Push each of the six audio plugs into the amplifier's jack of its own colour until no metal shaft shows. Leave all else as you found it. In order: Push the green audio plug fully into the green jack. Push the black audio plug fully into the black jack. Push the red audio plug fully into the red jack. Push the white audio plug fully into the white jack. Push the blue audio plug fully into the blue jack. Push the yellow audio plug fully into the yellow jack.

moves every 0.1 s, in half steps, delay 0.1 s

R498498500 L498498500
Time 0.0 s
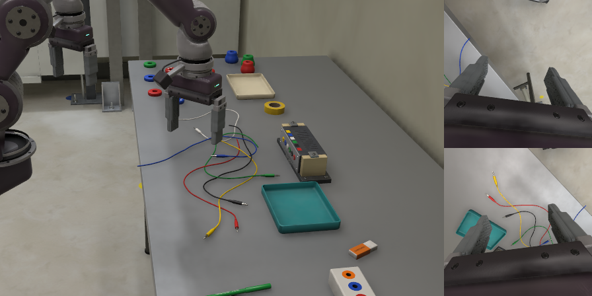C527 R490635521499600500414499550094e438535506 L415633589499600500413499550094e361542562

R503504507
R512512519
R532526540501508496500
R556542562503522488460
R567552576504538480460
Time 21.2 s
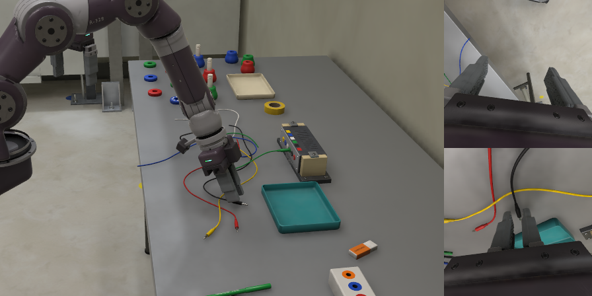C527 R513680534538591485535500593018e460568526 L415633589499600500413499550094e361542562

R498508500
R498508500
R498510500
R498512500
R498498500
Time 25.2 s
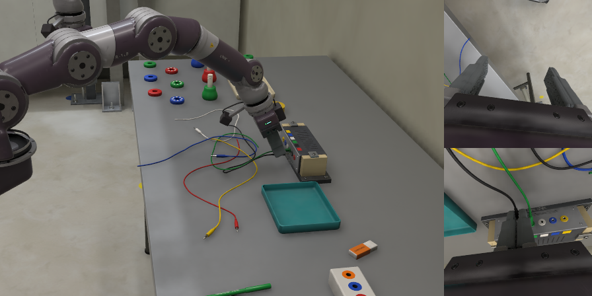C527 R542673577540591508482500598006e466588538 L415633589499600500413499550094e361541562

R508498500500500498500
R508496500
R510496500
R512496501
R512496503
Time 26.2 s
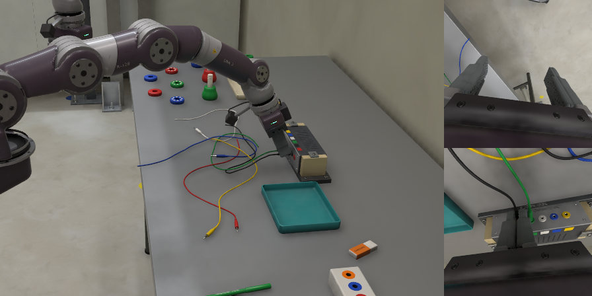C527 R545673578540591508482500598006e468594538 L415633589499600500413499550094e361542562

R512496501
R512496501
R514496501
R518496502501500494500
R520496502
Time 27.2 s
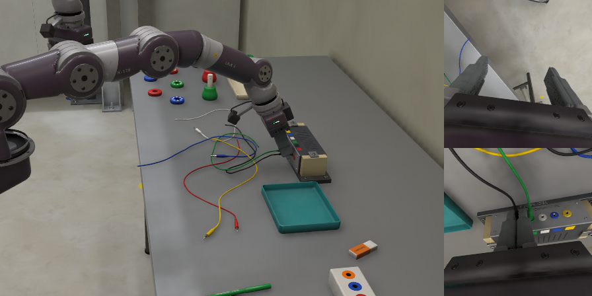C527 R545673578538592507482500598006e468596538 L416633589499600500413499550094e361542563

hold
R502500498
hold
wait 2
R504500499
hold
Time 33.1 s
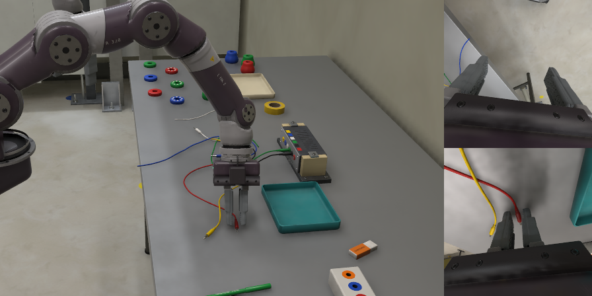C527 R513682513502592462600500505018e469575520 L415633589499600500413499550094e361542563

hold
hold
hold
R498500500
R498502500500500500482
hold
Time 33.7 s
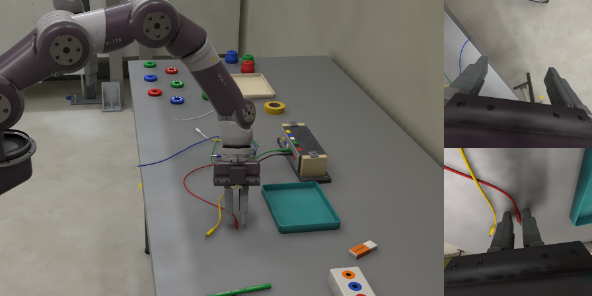C527 R512682513502592462600500505006e469575520 L415633589499600500413499550094e361542562

R502502498
hold
hold
hold
R500484502
R501464506500498500500
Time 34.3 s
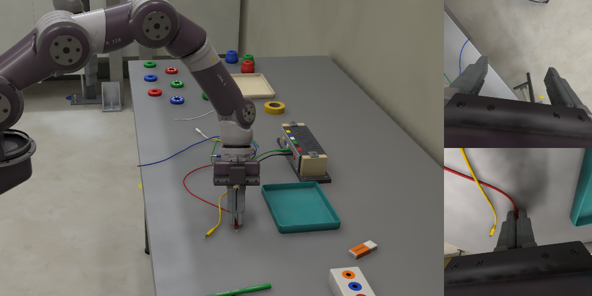C527 R513682513502593462600500505006e469575520 L415633589499600500413499550094e361542562

R505432513503482503500
R509410525507464506500
R519414545511448506500
R527438565511436506500
R534468577511428505500
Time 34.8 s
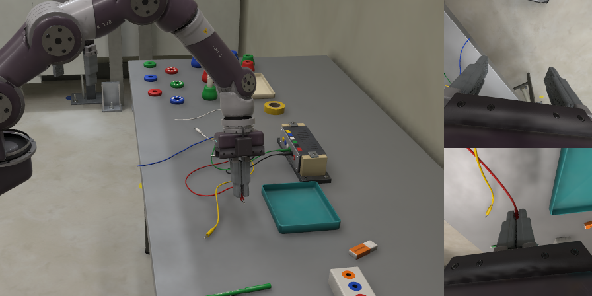C527 R517663523511595471591502542006e463562520 L415633589499600500413499550094e361542562

R537492582510428502500
R537502582508426500500
R535504583507424497500
R533504581504424493500
R535504583502424490500
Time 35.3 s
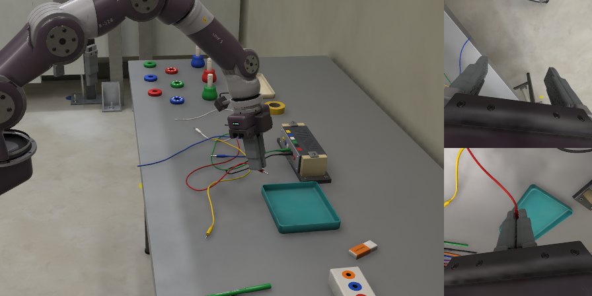C527 R526663543523596487549500587006e463566526 L416633589499600500413499550094e361542562

R537504590501426488500
R541506591499432485500
R542520589497440485500
R542532581497454485500
R532538552500474490500
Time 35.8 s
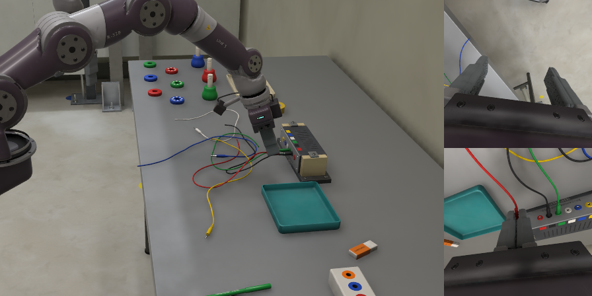C527 R539668569536593505486500599006e466580534 L415633589499600500413499550094e361541562

R518534520501492496500
R506520501
R500506498
hold
hold
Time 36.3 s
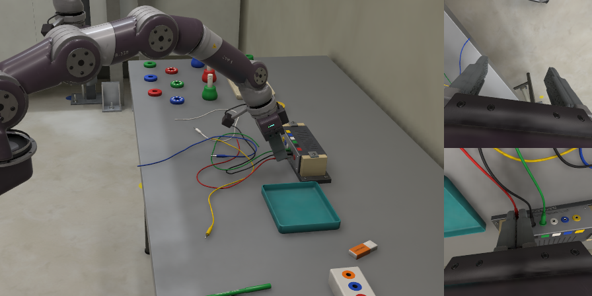C527 R541673571538592507482500598006e467586536 L415633589499600500413499550094e361541562

hold
hold
hold
hold
R500496502
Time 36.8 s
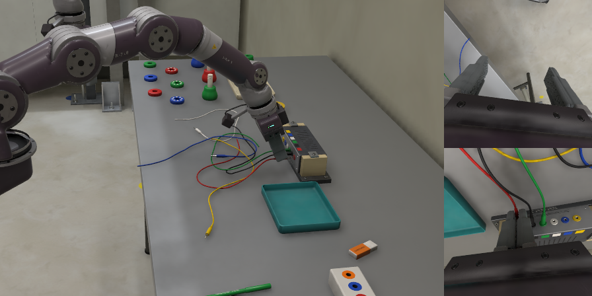C527 R541673571538592507482500598006e467586536 L415633589499600500413499550094e361541562

R502498502
R505498503
R508498502500500498500
R508498500
R510496500
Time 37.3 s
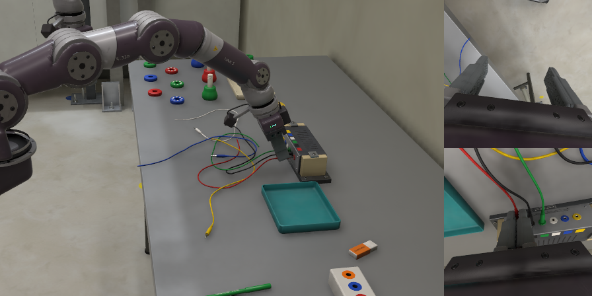C527 R543673572538592507482500598006e468589536 L415633589499600500413499550094e361541562

R512496501
R512496501501500496500
R510496500
R510496500
R512496501
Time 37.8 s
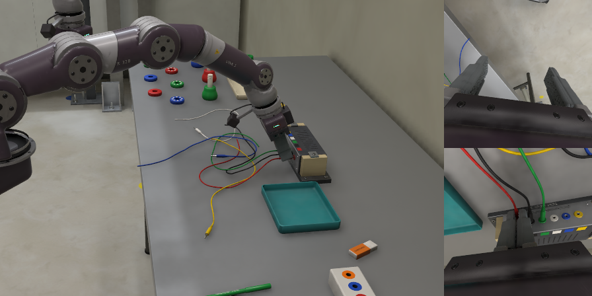C527 R545673572537593507482500598006e469592536 L415633589499600500413499550094e361542562

R514496501
R516496501
R514496501
R512496501501500494500
R516496501
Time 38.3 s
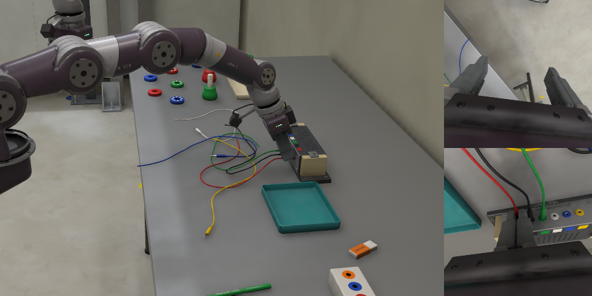C527 R546673573537593507482500598006e469594536 L415633589499600500413499550094e361542562

R518496502
R520496502
R522496503
R526496504
R502502498500500500500
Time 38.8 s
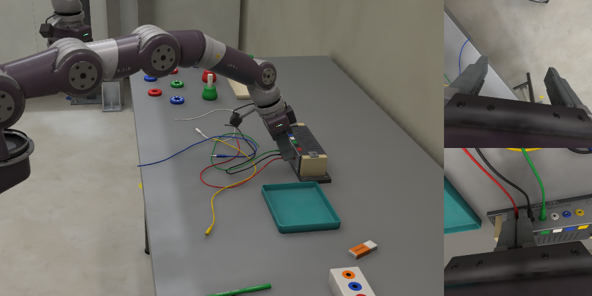C527 R546673573536593506482500598006e470597536 L415633589499600500413500550094e361542563

hold
hold
hold
hold
hold
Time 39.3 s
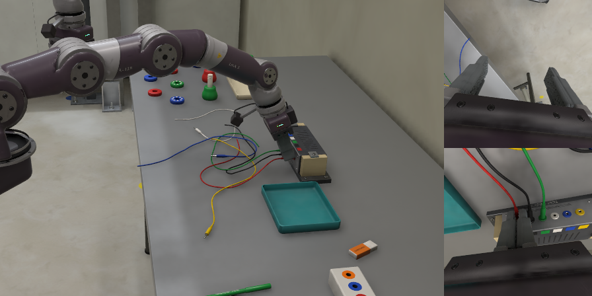C527 R546673573536593506482500598006e470595536 L415633589499600500413499550094e361542562

R502500498
hold
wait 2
R498498500500500500500
hold
hold
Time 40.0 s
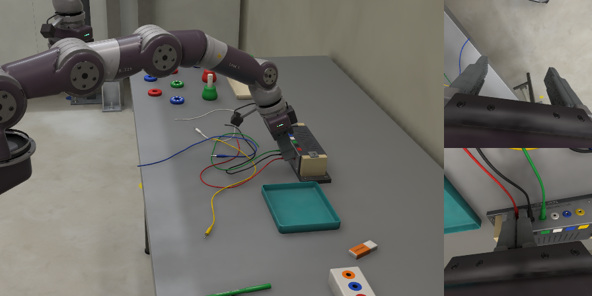C527 R546673573535593506482500598006e470595536 L416633589499600500413499550094e361542562

hold
R496496499
hold
hold
hold
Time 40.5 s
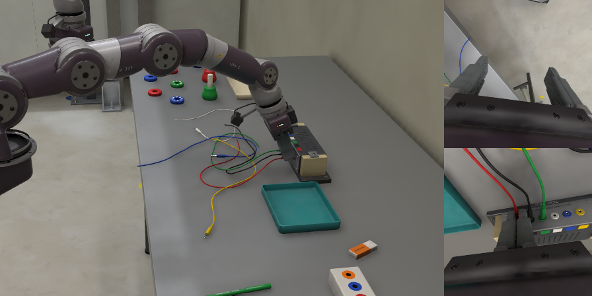C527 R546673573535593506482500598006e469595536 L416633589499600500413499550094e361541562

R496496499500500500510
R496496499500500500504
hold
hold
R496494499
R492480498500500498500
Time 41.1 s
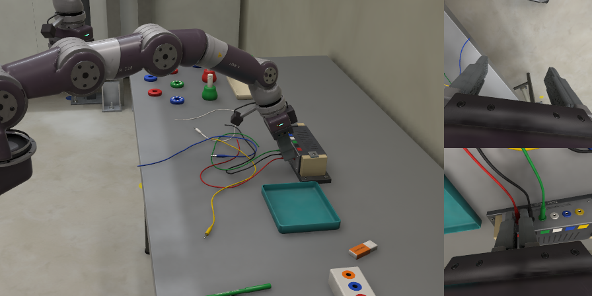C527 R546673573535593506482500598010e469595536 L415633589499600500413499550094e361541562

R481466502500496498500
R454452523497478503500
R432450547492458508500
R420470566492440510500
R418494576494428511526
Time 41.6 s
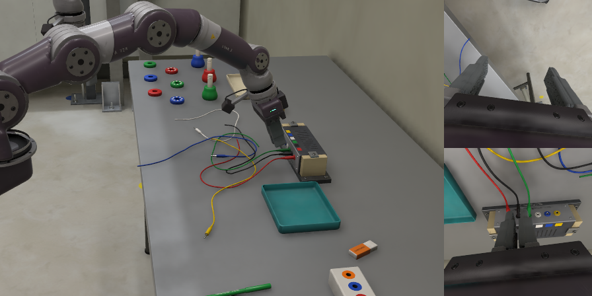C527 R536664580531594511461502592010e464581539 L415633589499600500413499550094e361541562

R420506576496420509500
R424506575498418508500
R422504573501418506500
R420504575505416503500
R418506576510418502500
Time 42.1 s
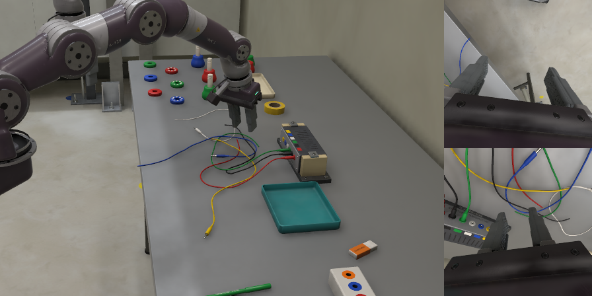C527 R513665602509596526406500534036e459582545 L416633589499600500413499550094e361541562

R417512578510424500500
R420532575511436496500
R431552563511450496500
R454550541508472500500
R475540521
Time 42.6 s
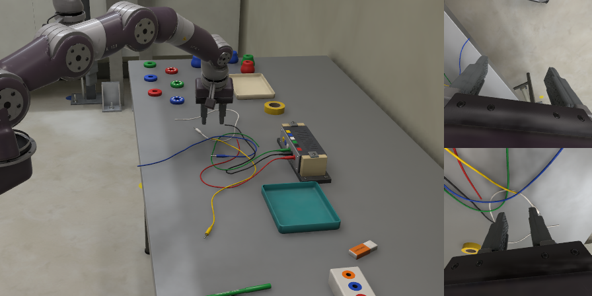C527 R496674618496594534401501485036e455592553 L415633589499600500413499550094e361542562

R488520508
hold
hold
R496498499500500500480
R496502499
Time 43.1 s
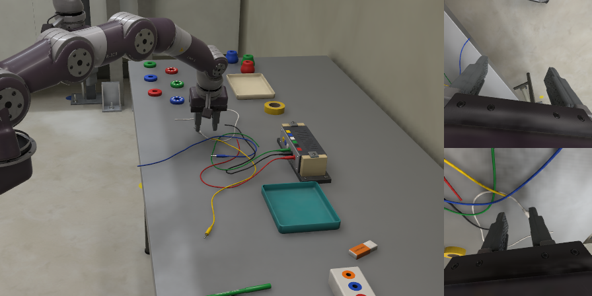C527 R494678620494593535401500483021e455594553 L415633589499600500413499550094e361541562

R497506497
R497510495
R497510495
R497508497
R498508500
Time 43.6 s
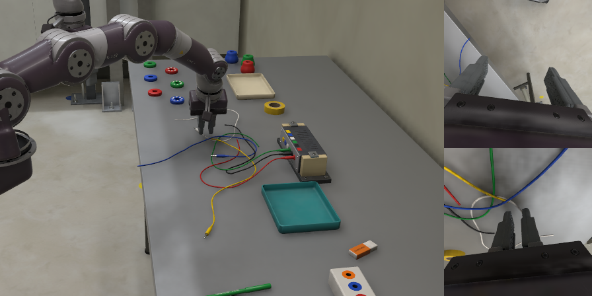C527 R494680620494593535401500483016e455595553 L415633589499600500413499550094e361542562

R498510500
R498510500
R496508499
R496498499
hold
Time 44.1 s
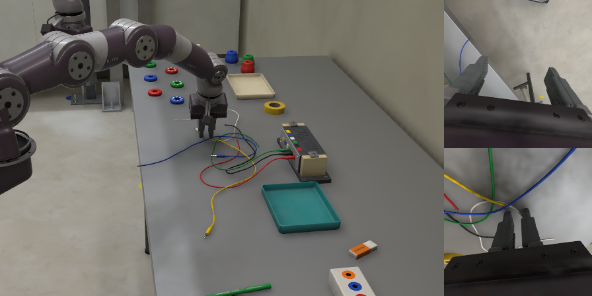C527 R494682620494593535401500483016e455597554 L415633589499600500413499550094e361542562

R498498500
hold
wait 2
R498500500500500500484
R498502500
hold
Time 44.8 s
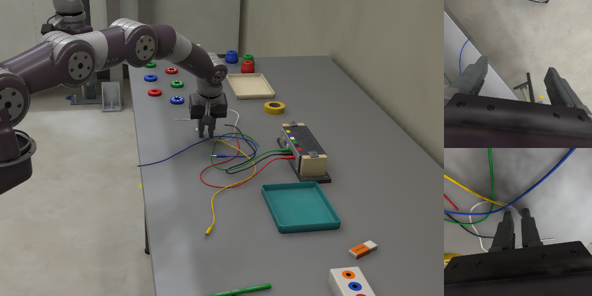C527 R494682620494593535401500483001e455598554 L415633589499600500413499550094e361542562

hold
hold
hold
hold
R500496498498512500500
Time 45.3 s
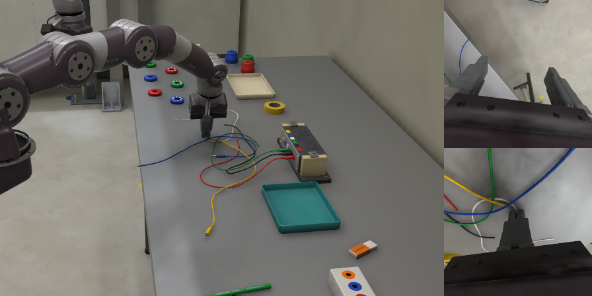C527 R494682620494593535401500483001e455598554 L415633589499600500413499550094e361542562

R500490500496526501500
R503482503494546501500
R505480503491564502500
R507484506493574503500
R508490510496576499500
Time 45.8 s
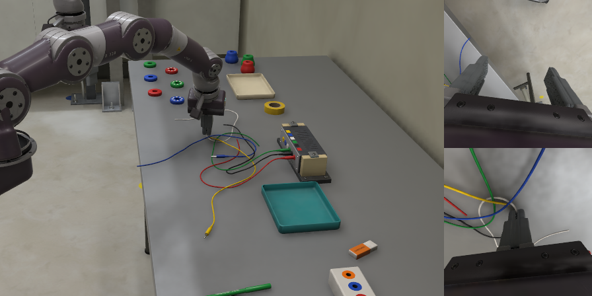C527 R495680620505595530403498522001e452593556 L415633589499600500413499550094e361541562

R510496512498576498500
R510500512500572498500
R506504510501556496500
R505508505503536497518
R500506502502518498500
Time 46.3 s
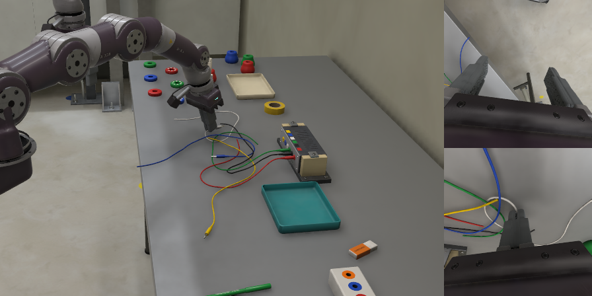C527 R498680623523595520433500574001e448598560 L415633589499600500413499550094e361541562

R498500500
hold
R498494498500500500517
R497478497
R496464499
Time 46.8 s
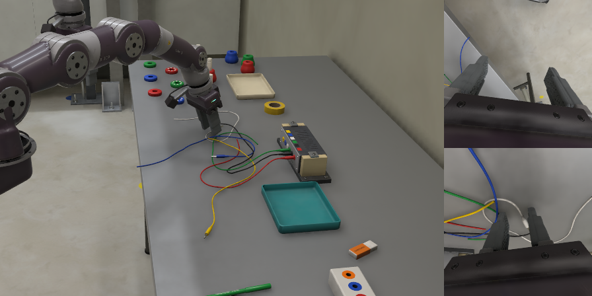C527 R499679624524595520437500578036e447597560 L415633589499600500413499550094e361541562

R496472499
hold
R498496498
hold
R498496500500498498500
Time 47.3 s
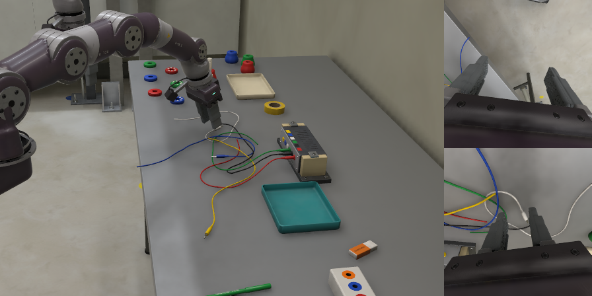C527 R498676624524595520437500577036e447595560 L415633589499600500413499550094e361542562

R497498503500492498500
R498500508502484498500
R497504512507466497500
R497504516511452494500
R497502516514446491500
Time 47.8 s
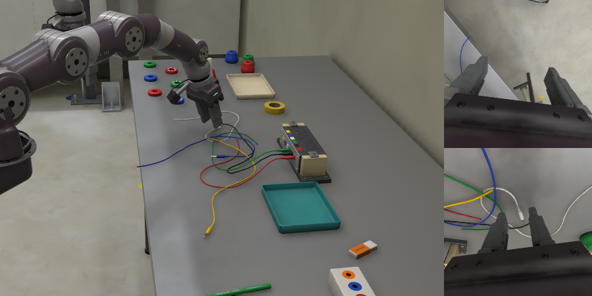C527 R498677626521594527423499564036e449594559 L415633589499600500413499550094e361541562

R497502516515446489500
R499500514510460490500
R498502510508476493500
hold
R498496502500496498500
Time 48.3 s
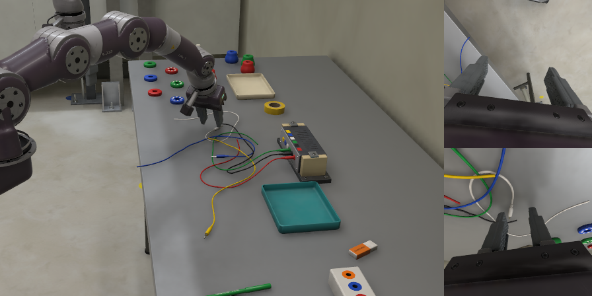C527 R498678630515589543406500533036e451594557 L415633589499600500413499550094e361542562

R498496500
R496498499500500500500
R498498498502502500500
R500496498500508500500
R504496499500518500500
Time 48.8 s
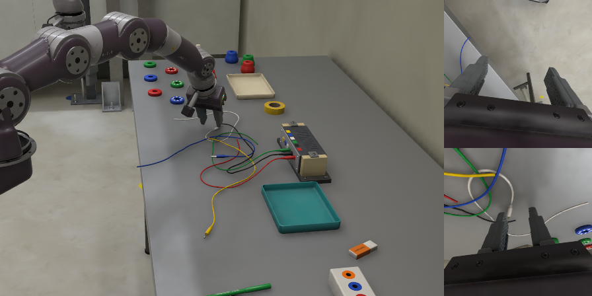C527 R499678630516589543406500533036e451594557 L415633589499600500413499550094e361541562

R508498500500534502500
R511498498500546500500
R509496498500540498500
R504496499500526498500
R502498498500512500500
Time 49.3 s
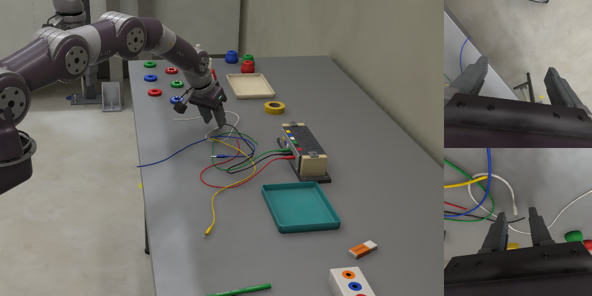C527 R501678630528589536421500562036e448595559 L415633589499600500413499550094e361542562

hold
hold
hold
R498498500500500498482
R498502500500504500500
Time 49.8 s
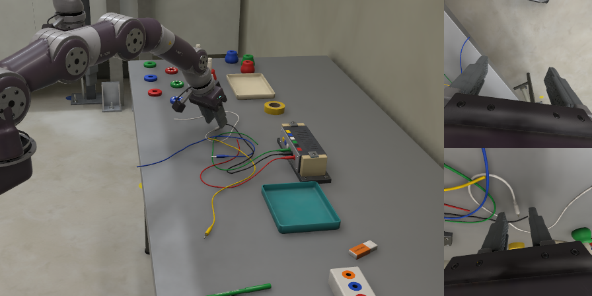C527 R502678630529589535422500563033e448596559 L415633589499600500413499550094e361541562

R498506498500506500500
R500508498
R498508500
R498508500
R497508497
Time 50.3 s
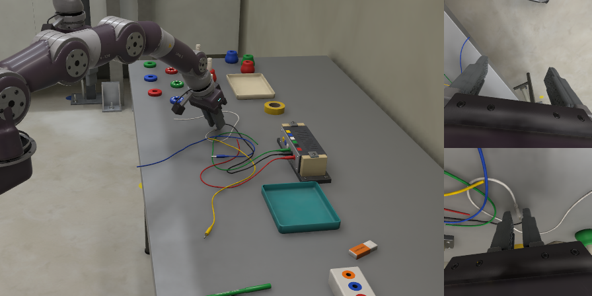C527 R502680630530589534424500565018e448599560 L415633589499600500413499550094e361541562

R497508497
R498508500
R498510500
R498498500
hold
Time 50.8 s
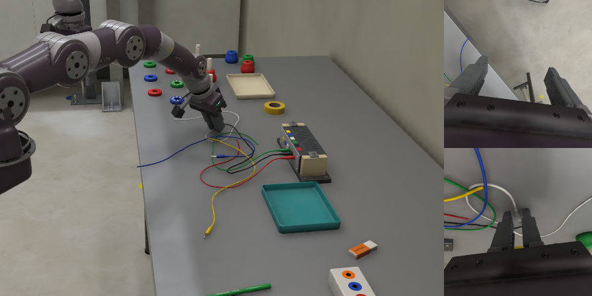C527 R502682630530589535424500565018e448600560 L415633589499600500413499550094e361542562

hold
hold
hold
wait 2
R498500498500500500482
hold
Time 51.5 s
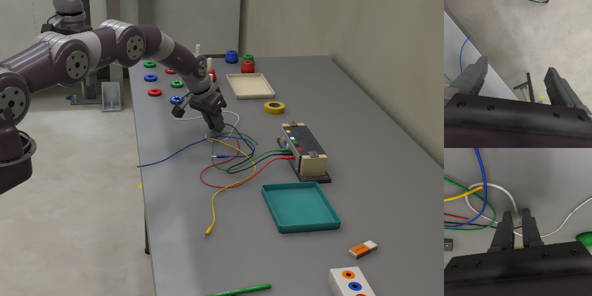C527 R502682630530589534424500565018e448600560 L415633589499600500413499550094e361542562

hold
hold
hold
hold
R499484496
R502460492500502500500
